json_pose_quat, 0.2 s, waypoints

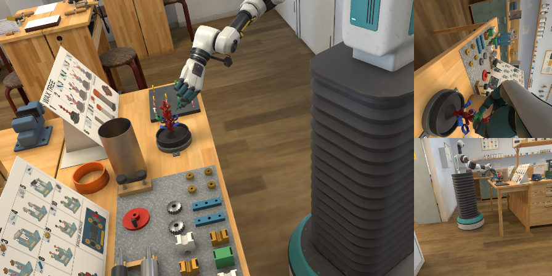R 457 -380 993, 62 -32 -72, 43 90 -3, 6, tips 15 32 124, 15 61 125, 6 44 68, -10 41 61, -21 40 55. Base. Camera 870 633 1657, -34 -72 -60, -83 53 -16
{"arm": {"position": [0.457, -0.380, 0.993], "rotation": [0.361, 0.199, 0.906, -0.095], "gripper": 0.006, "thumb": [0.015, 0.032, 0.124], "index": [0.015, 0.061, 0.125], "middle": [0.006, 0.044, 0.068], "ring": [-0.010, 0.041, 0.061], "little": [-0.021, 0.040, 0.055]}, "base": [0.000, 0.000, 0.000]}

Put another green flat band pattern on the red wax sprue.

{"arm": {"position": [0.462, -0.371, 0.983], "rotation": [0.376, 0.194, 0.903, -0.079], "gripper": 0.000, "thumb": [0.015, 0.035, 0.123], "index": [0.016, 0.058, 0.124]}}
